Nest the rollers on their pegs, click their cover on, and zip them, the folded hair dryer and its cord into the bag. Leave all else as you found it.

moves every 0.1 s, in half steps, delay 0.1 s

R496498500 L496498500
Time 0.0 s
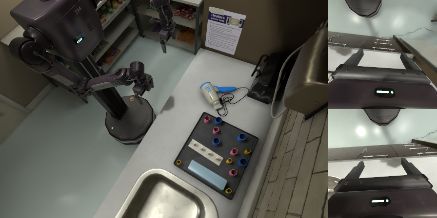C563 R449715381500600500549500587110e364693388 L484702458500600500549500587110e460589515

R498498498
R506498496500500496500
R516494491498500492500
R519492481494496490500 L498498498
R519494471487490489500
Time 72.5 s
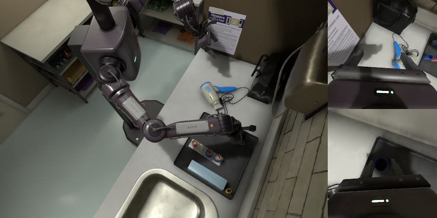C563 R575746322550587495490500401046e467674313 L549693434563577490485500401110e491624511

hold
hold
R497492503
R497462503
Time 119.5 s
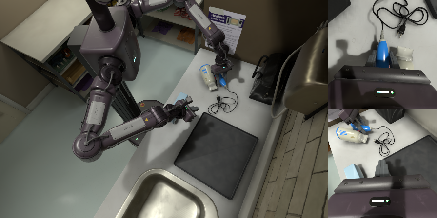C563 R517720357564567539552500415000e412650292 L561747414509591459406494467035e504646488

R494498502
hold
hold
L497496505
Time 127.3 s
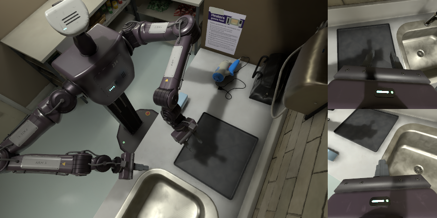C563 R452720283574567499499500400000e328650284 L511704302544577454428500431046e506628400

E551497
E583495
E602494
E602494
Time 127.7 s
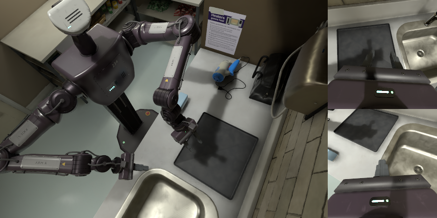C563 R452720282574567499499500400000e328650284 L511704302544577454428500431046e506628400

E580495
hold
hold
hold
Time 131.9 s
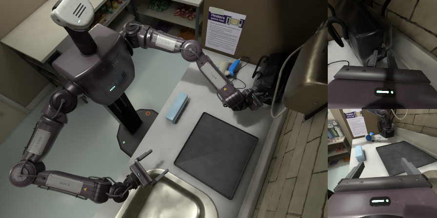C563 R467715291574524562564500423109e345666275 L609729374584542534538500407026e511660403

hold
hold
hold
hold
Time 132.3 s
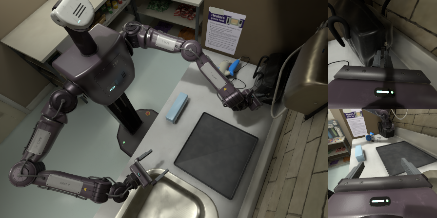C563 R467715291574524562564500423109e345666275 L609729374584542534538500407008e511660404

L496496501500502500500
L491480484501506502500
L484462467499510504500
L475454457499514504500
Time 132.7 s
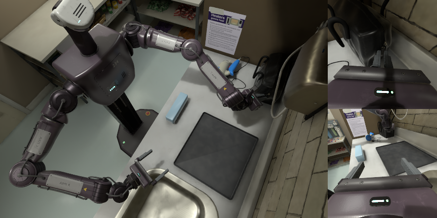C563 R467715291574524562564500423109e345666275 L609728373584543532536500407008e512658404

L467456458498516507500
L452462450497522518500
L435466442496532528500
L423470437497536532500
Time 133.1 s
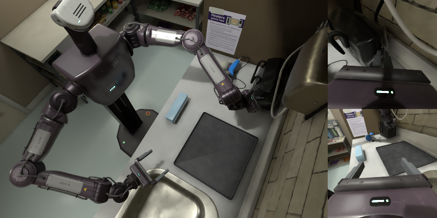C563 R467715291574524563564500423109e345666275 L602719362584550520523501403008e514648409

L415474438497536532500
L410480437498536530500
L408482438499538525500
L406486438501542518500
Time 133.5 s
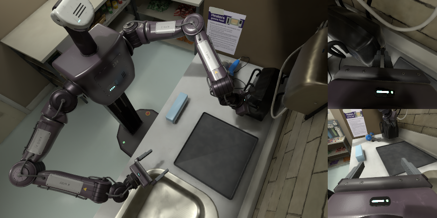C563 R467715291574524562564500423109e345666275 L581713346571570495492501400008e515637419

L403488439502546512500
L401490442502546508500e497482505
L401492440502544508500
L401494440502542508500
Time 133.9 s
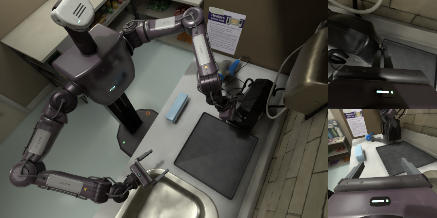C563 R467715291574524562564500423109e345666275 L563711334561575476463501407008e514634421

L399498440502540508500
L402500444502530508500
L404502445504518507500e485494444
L404504445504510505500e478494427
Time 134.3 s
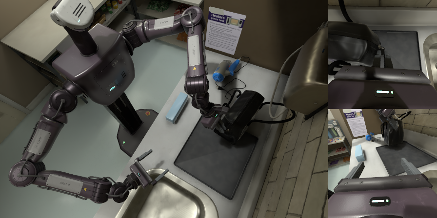C563 R467715291574524562564500423109e345666275 L541710320548579462438500421008e513633418

L406506444504506505500
L406508444506504507500
L408508444506504507500
L409508446504504505500
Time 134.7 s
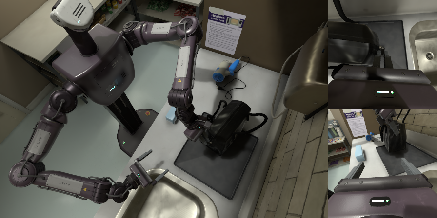C563 R467715291574524562564500423109e345666275 L521712307542583463434500425008e508632402

L414510450504506505500
L431520464504510505500
L452528479501516504500
L469538495501520502500
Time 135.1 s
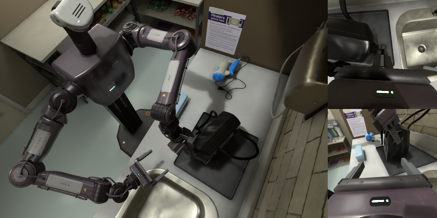C563 R467715291574524562564500423109e345666275 L503715296537586464430500428008e500635388

L480540504501522502500e504514499
L489524505501514502500
L497506503
hold
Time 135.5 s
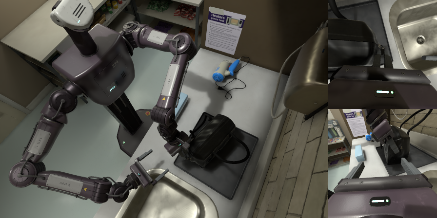C563 R467715291574524562564500423109e345666275 L498723295531587460421500438008e501637388

hold
hold
hold
hold
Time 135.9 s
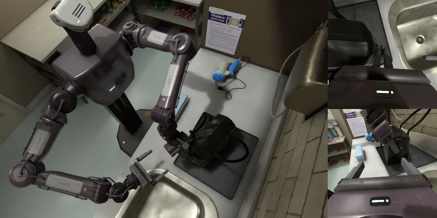C563 R467715291574524562564500423109e345666275 L498723295531587461421500438008e501637388

hold
hold
hold
hold
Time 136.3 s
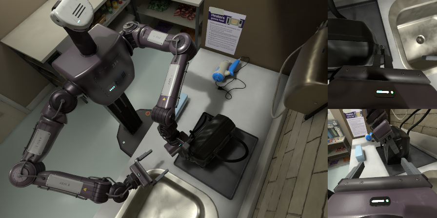C563 R467715291574524562564500423109e345666275 L498723295531587461421500438008e501637388

R532514495501498498500
R565532487505496494500
R587540483508494491500
R592542481508494491500
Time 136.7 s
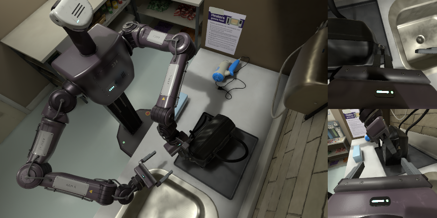C563 R476720289574520565566500425109e359674273 L498723295531587461421500438008e501637388

R588538488506494492500
R582530501504496493500
R568520519503498495500
R556512533
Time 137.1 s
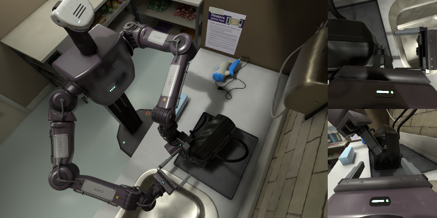C563 R493727286571513569569500428109e376681274 L498723295530587461421500438008e501637388

R550504541
R547502546
R545502547
R540500542
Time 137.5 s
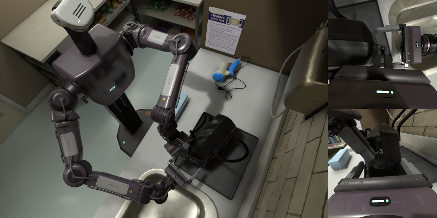C563 R505729294571512569570500428109e386685276 L498723295531587461421500438008e501637388

R524498526
R508498512
hold
R497498503500500500490
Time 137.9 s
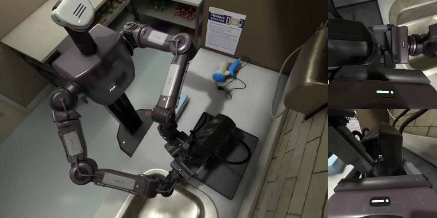C563 R511730300571512569569500428109e390686278 L498723295531587461421500438008e501637388

R499498502500500500490
R499498504500500500490
hold
hold
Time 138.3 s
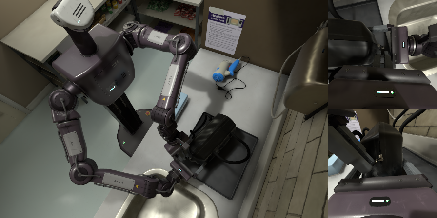C563 R511730300571512569569500428109e390686278 L498723295531587461421500438008e501637388

R499498502500500500490
R499498502500500500490
R499498502500500500490
hold
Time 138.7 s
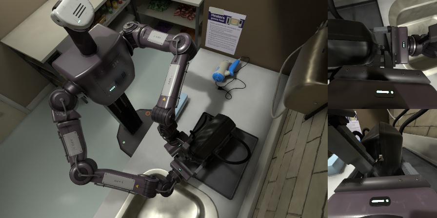C563 R511730300571512569569500428100e390686278 L498723295531587461421500438008e501637388

hold
R499498504498500501490
R499498504498500501490
R499496502500500500490
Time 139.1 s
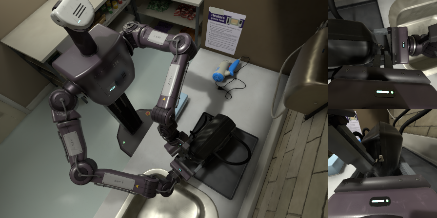C563 R511730300571513569569500428090e390686278 L498723295531587461421500438008e501637388

R499498502500500500490
R499498502500500500490
R499498504500500500490
R499496502500500500490
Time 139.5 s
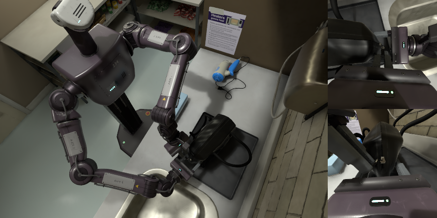C563 R511730300571512569569500428067e390686278 L498723295531587461421500438008e501637388

R499498502500500500490
R499498502500500500490
R499498504500500500490
R499498502500500500490
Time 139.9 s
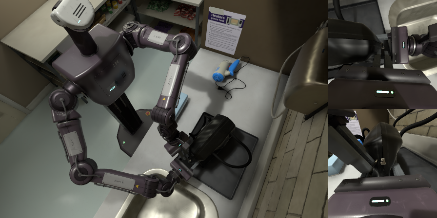C563 R511730300571512569569500428047e390686278 L498723295531587461421500438008e501637388

R499498502499500498490
R499496502499500498490
R499496504500500500490
R499498502500500500490
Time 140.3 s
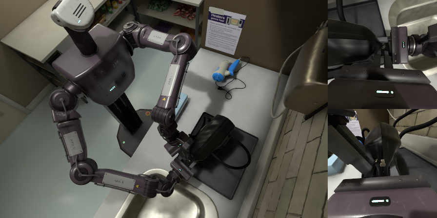C563 R511730300571512569569500428032e391686278 L498723295531587461421500438008e501637388

R499498502500500500490
R499498502500500500490
R499498502500500500491
R499498502500500500494
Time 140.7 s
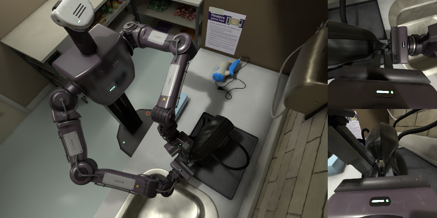C563 R511730300571512569569500428013e391686278 L498723295531587461421500438008e501637388

R497498505498500501495
hold
R499496502
hold
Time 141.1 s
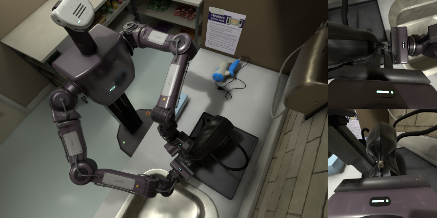C563 R511730300571513569569500428003e390686278 L498723295531587461421500438008e501637388

R499498502
hold
hold
hold
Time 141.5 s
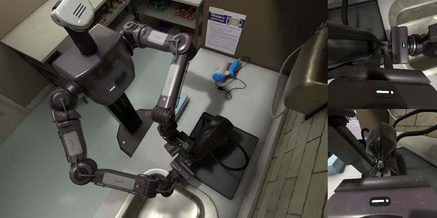C563 R511730300571513569569500428003e390686278 L498723295531587461421500438008e501637388

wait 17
R499496504
hold
hold
hold
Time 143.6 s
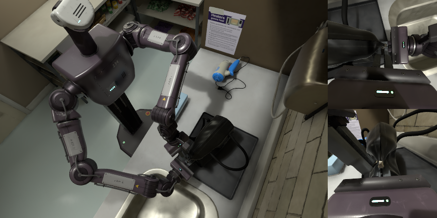C563 R511729300571513569569500428003e390686278 L498723295531587461421500438008e501637388

L501484498
L503470495
L504462499
L508460506
